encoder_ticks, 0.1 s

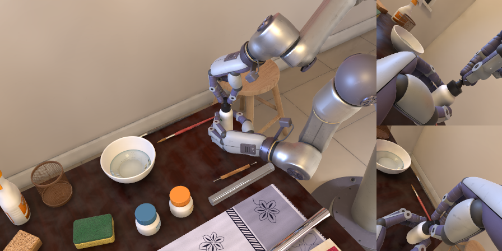R joints -48 70 56 -54 68 91, 587 180 174, -1 -2 -100, 93 -37 0, 6, tips 17 38 137, 23 63 138, 5 59 138, -11 31 88. L joints 16 51 127 -43 -75 70, 588 181 105, 40 -91 -10, -92 -40 0, 29, tips 16 -26 136, 24 -71 138, 5 -72 138, -14 -71 133. Camera 531 990 901, 14 -69 -71, -99 -12 -7
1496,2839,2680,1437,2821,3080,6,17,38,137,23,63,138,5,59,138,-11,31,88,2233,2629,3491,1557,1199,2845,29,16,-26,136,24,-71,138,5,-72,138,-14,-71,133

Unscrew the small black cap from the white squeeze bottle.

1499,2827,2705,1431,2798,3073,0,17,50,134,23,57,136,5,57,137,-11,30,83,2233,2629,3491,1557,1200,2846,14,18,-58,125,23,-53,132,5,-64,135,-14,-64,131
